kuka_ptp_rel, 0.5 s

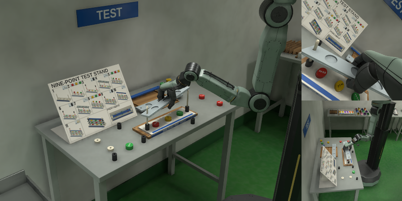R joints -18 -3 122 -28 -86 34, 533 52 104, 7 -8 -99, 91 -40 9, 19, tips 20 38 147, 30 80 149, 8 73 147, -14 52 68. Torso joints 705. Base. Camera 25 1521 863, 34 -84 -43, -93 -38 0

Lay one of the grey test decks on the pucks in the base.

PTP_REL {A1 -1.83, A2 -2.14, A3 0.91, A4 -3.47, A5 3.69, A6 2.58}
GRIP(2.4)
